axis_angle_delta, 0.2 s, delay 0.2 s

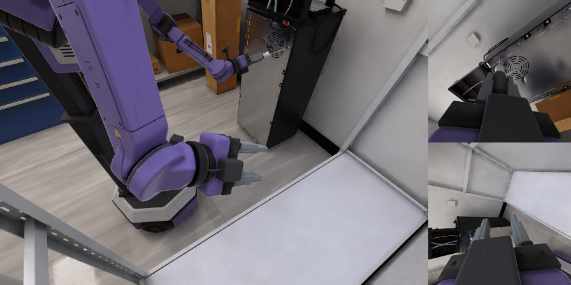R 439 -445 981, 81 31 -50, -21 -64 -74, 47. L 597 241 837, 89 46 0, -33 64 -70, 29. Base. Camera 354 -671 1312, 2 65 -76, 100 -6 -3

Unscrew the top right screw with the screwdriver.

right position: 0.1 0.0 0.0; rotation: -0.46 0.89 0.01 0.1
left position: -0.1 -0.1 0.1; rotation: -0.89 -0.46 0.00 26.6; gripper: 2.0
base: 0.0 0.0 0.0
